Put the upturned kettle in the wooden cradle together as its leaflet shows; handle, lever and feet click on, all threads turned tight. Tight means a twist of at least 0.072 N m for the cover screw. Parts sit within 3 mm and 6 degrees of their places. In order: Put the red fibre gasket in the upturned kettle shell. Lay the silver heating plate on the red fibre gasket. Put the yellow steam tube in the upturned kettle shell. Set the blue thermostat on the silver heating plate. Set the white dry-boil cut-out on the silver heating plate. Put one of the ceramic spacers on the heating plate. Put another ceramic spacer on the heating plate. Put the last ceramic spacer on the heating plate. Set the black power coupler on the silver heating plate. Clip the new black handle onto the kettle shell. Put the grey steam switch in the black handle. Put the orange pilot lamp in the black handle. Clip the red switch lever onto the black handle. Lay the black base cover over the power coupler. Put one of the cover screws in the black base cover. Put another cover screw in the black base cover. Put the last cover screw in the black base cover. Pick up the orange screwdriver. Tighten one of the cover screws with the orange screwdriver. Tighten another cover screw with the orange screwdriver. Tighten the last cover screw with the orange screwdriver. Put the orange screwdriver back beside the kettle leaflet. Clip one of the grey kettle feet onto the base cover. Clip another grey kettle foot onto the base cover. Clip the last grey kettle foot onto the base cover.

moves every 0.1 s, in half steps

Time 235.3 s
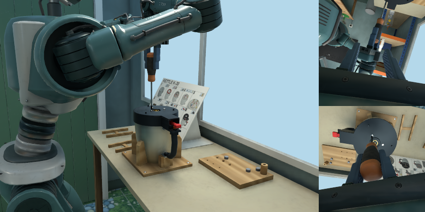C512 R493518485500600500416500554029e525477418 L475496524524546414595509531046e388486572

R500500500500386500500e505520507
R500500500499386502500
R500500500499394502500
R500500500500432500500
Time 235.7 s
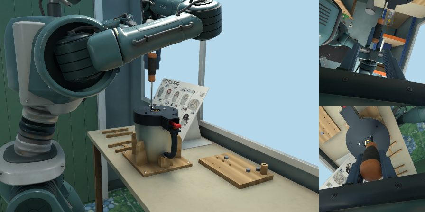C512 R493518485499600499403499475029e526483420 L475496524524546414595509531046e388486572

hold
R500498500500496500500
hold
hold
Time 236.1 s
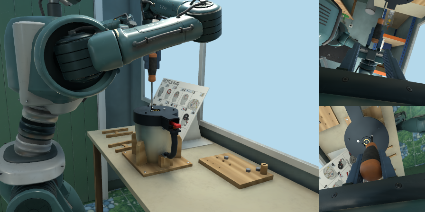C512 R493518485500600499407499464029e526483421 L475496524524546414595509531046e388486572

R499500502
R499504502
R499506504
R499508504
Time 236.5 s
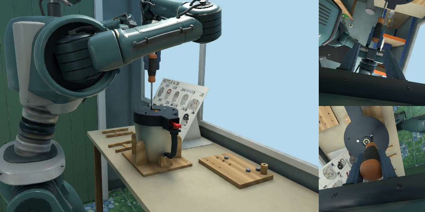C512 R493519485500600499407499464029e526484421 L475496524524546414595509531046e388486572

R499510502
R500514500
R500514500502506501500
R502510501502538501500
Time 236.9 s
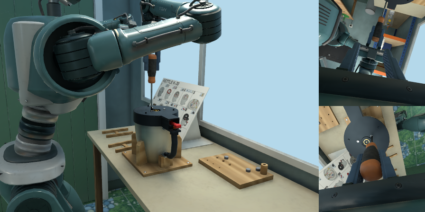C512 R493519485500600499405500469029e526484421 L474496524524546414595508531046e388486572

R500508503500572500500
R500506503500590500500
R500506500501594498500
R500504500503594500500
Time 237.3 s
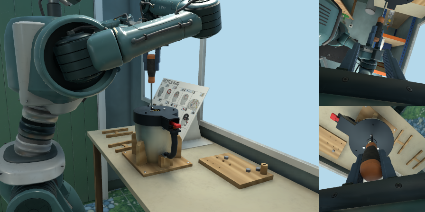C512 R492519485500600499406501533029e526481420 L474496524524546414595509531046e388486572

R500504500503594500500
R502506501500594500500
R502506501500594500500
R500506500500594500500
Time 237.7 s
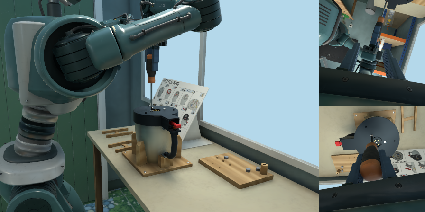C512 R493519485500600499448501585029e525477419 L474496524524546414595509531046e388486572

R500506500501596498500
R500506500501594498500
R500504500500594500500
R500506500500594500500
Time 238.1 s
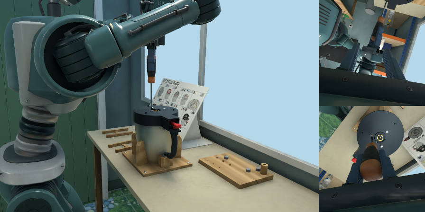C512 R493519485500600499515501599029e523473417 L474496524524546414595509531046e388486572

R500506500500594500500
R500506500500594500500
R500506500500594500500
R500506500500596500500
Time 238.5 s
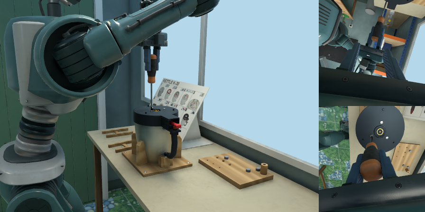C512 R493520485500600499575501567029e521468416 L474496524524546414595509531046e388486572

R500506500500596500500
R500506500500594500500
R500504500500594500500
R500506500500594500500
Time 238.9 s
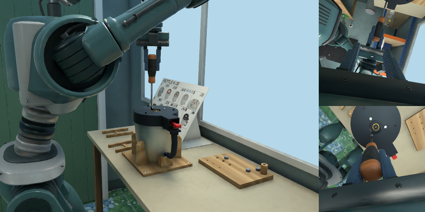C512 R493520485500600499600501503029e519463414 L474496524524546414595509531046e388486572

R500506500500594500500
R499506502498594499500
R499504502498594499500
R500504500500594500500
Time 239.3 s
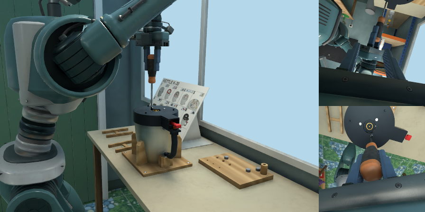C512 R493520485500600498579499439029e515458414 L474496524524546414595509531046e388486572

R498506499501594498500
R498506499500594500500
R500506500500594500500
R500506500500594500500
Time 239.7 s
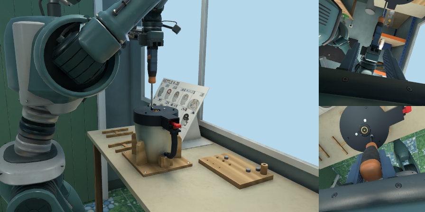C512 R493520485499600499522499402029e510452413 L474496524524546414595509531046e388486572

R499506502500594500500
R499506502500594500500
R499506502500594500500
R500504500500594500500
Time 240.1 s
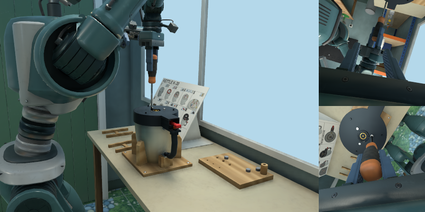C512 R493520485500600499455499411029e504447413 L474496524524546414595509531046e388486572

R500506500500596500500
R500506500500596500500
R499506502500594500500
R499506502500582500500
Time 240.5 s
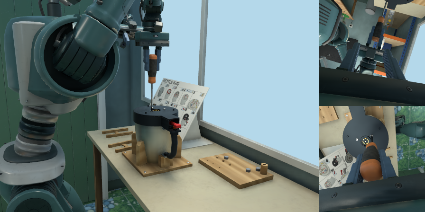C512 R493520485500600499409499460029e496441413 L474496524524546414595509531046e388486572

R499506502500548500500
hold
R500506500502504501500
hold
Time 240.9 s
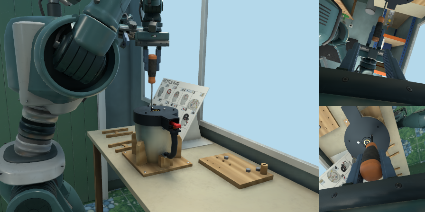C512 R493520485500600499404500472029e493439414 L474496524524546414595509531046e388486572

R500504500
R500496497
R501490496503486500500
R500490497503442500500
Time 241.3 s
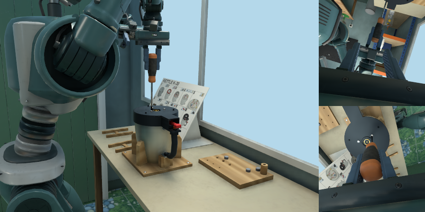C512 R493518484500600500407500464029e494439412 L474496524524546414595509531046e388486572

R498496499500402500500
R500500500500386500500
R502500501500384500500
R500500500500382500500
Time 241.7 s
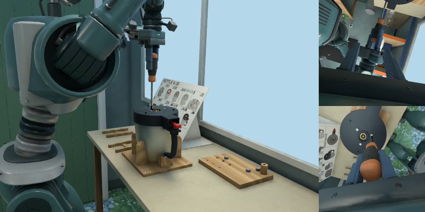C512 R493518484499600500466500406029e504446411 L475496524524546414595509531046e388486572

R500500500500382500500e537532502
R500500500501384498500
R500500500501384498500
R500500500500384500500
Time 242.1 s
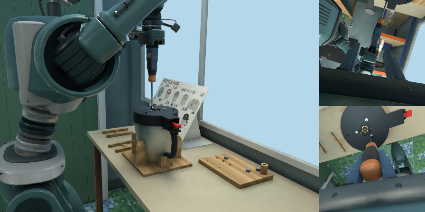C512 R493518484500600500550500413029e512453412 L475496524524546414595509531046e388486572

R500500500500384500500
R499500502500382500500e525534508
R499500502500382500500
R500500500500384500500
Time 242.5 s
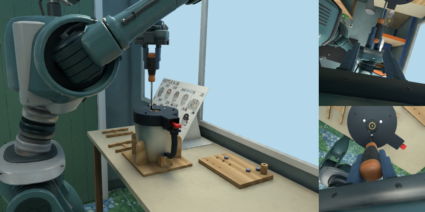C512 R493518484500600500598500483029e518461413 L474496524524546414595509531046e388486572

R500500500500384500500
R500500500500384500500e515528507
R500500500500384500500
R500500500500382500500
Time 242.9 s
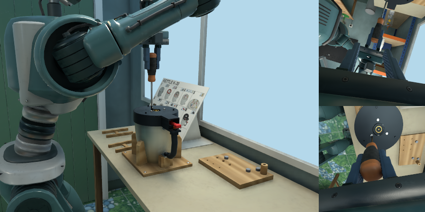C512 R493518484500600500577500564029e522468415 L474496524524546414595509531046e388486572

R500500500500382500500
R500500500500382500500e511528509
R500500500500382500500
R498500499500382500500
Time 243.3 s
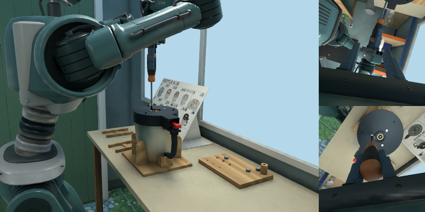C512 R493518484500600500500500600029e525475417 L474496524524546414595509531046e388486572

R499500502500398500500
R499500502500442500500
R500500500
R500500500500498500500
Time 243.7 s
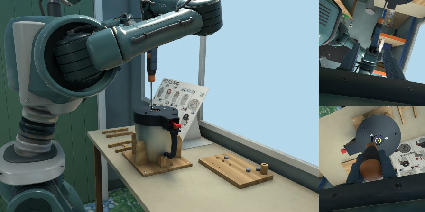C512 R493518484500600500464500593029e526479418 L475496524524546414595509531046e388486572

hold
R500502500
R498506499
R501508498
R501512498
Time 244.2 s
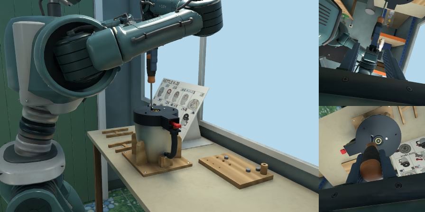C512 R493519484500600500464500593029e526480418 L475496524524546414595509531046e388486572

R500514500500512500500
R500514500498546499500
R500512500499580502500
R503508500499596502500
